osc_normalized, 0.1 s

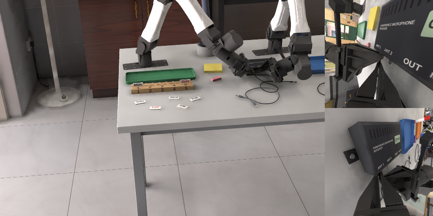R 299 110 807, 8 76 -64, 6 64 77, 8. L 323 120 807, -20 -88 -44, 3 44 -90, 3. Camera 2025 -494 1624, -87 12 -48, 16 99 -5

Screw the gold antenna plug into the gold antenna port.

[0.000, 0.004, 0.003, -0.187, 0.007, -0.007, 0.85, 0.000, 0.000, 0.000, 0.000, 0.000, 0.000, 1.00]
